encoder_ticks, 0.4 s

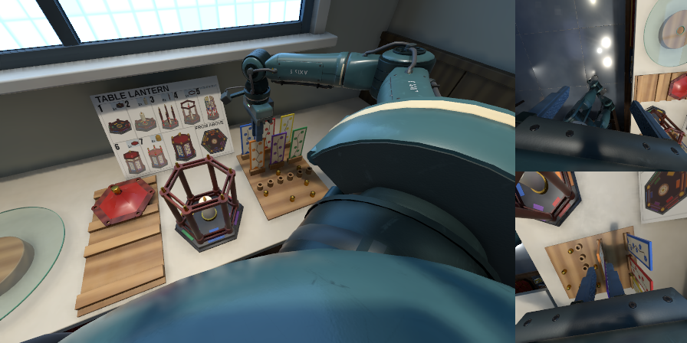R joints 81 77 -88 95 -92 84 -46, 427 -457 967, 0 0 -100, 89 -45 0, 20. L joints 146 77 -111 122 -61 112 -87, 299 332 1199, -1 0 -100, 70 -71 0, 110. Torso joints 445. Base. Head -49 48. Camera 81 -60 1372, 44 -51 -74, -76 -66 0
2972,2928,1050,3125,997,3003,1529,20,3706,2927,785,3440,1357,3318,1060,110,445,0,0,2048,1490,2590

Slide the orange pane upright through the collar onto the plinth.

2952,2925,1043,3120,990,2975,1528,20,3706,2927,785,3440,1357,3318,1060,110,445,0,0,2048,1491,2590
